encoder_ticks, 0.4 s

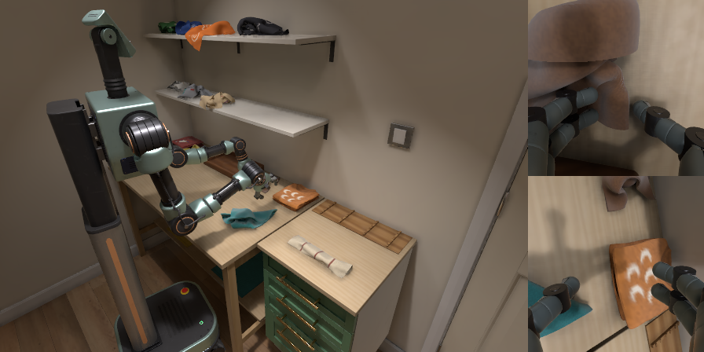R joints 4 -2 109 23 -76 -7, 557 -136 121, 56 40 -72, 79 0 61, 70, tips 0 -45 146, 12 43 147, -12 43 147. L joints 29 -10 65 -1 -81 14, 615 115 23, 21 -15 -97, -97 -18 -18, 32, tips 0 25 145, 12 -25 146, -12 -24 146. Torso joints 749. Base. Camera -82 -1095 816, 48 74 -48, 83 -55 -3
2088,2028,3283,2311,1185,1969,70,0,-45,146,12,43,147,-12,43,147,2375,1930,2789,2036,1122,2205,32,0,25,145,12,-25,146,-12,-24,146,749,0,0,2048

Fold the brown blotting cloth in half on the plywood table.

2089,2028,3282,2311,1185,1969,70,0,-44,145,12,43,147,-12,42,147,2352,1924,2816,2019,1155,2198,29,0,22,144,12,-23,146,-12,-22,146,749,0,0,2048
